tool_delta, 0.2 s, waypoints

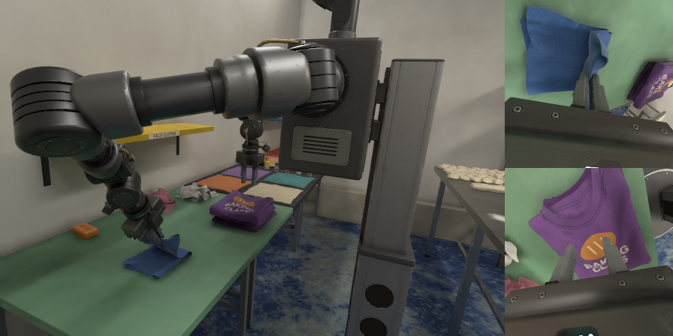R 4 326 1137, 0 100 0, 80 0 -60, 42. L -242 394 753, 20 84 50, 32 -54 78, 5. Base. Camera 467, 1 23 97, 100 -6 0

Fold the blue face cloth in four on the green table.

R499500500 L502451514482500500495 B500500500
